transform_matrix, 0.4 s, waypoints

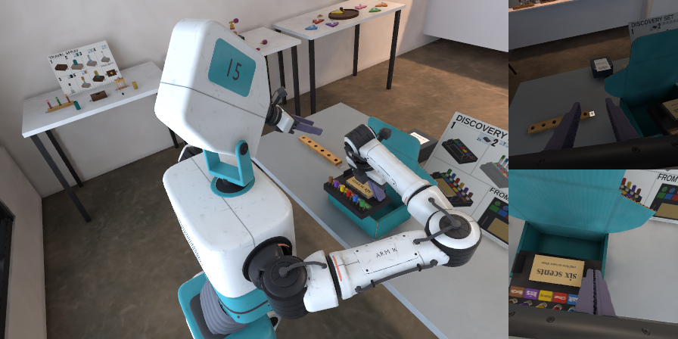R 492 -59 159, 37 0 -93, -1 -100 0, 2. L 498 258 247, 82 -12 -56, -14 -99 0, 50. Base. Camera -114 -547 875, 32 72 -61, 86 -50 -14
right matrix: 0.931 -0.010 0.366 0.492 -0.009 -1.000 -0.005 -0.059 0.366 0.001 -0.931 0.159; gripper: 0.002
left matrix: 0.552 -0.142 0.822 0.498 -0.082 -0.990 -0.116 0.258 0.830 -0.003 -0.558 0.247; gripper: 0.050
base: 0.000 0.000 0.000

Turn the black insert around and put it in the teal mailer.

right matrix: 0.927 -0.008 0.374 0.561 -0.009 -1.000 0.002 -0.046 0.374 -0.005 -0.927 0.147; gripper: 0.000
left matrix: 0.552 -0.143 0.822 0.498 -0.082 -0.990 -0.117 0.258 0.830 -0.003 -0.558 0.248
